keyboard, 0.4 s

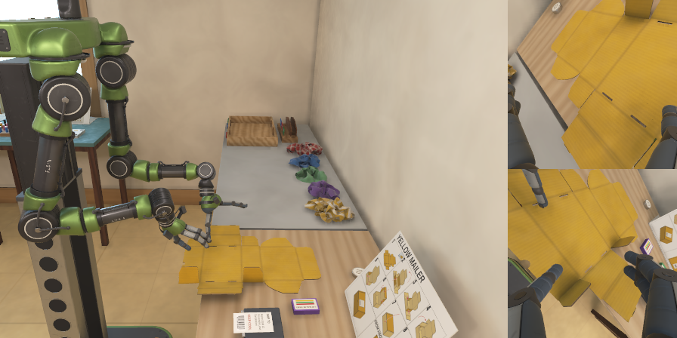R -184 783 1147, 66 74 15, 71 -54 -46, 90, tips 0 -53 147, 12 54 147, -12 54 147. L -80 817 1350, 66 72 -22, -69 45 -57, 126, tips 0 102 128, 12 -102 129, -12 -101 129. Base. Camera 1739, 1 39 92, 100 -3 0

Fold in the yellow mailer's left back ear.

R> a3 f2 w15 i2 e9 j9 z14 L> d35 r16 w26 k1 e11 l12
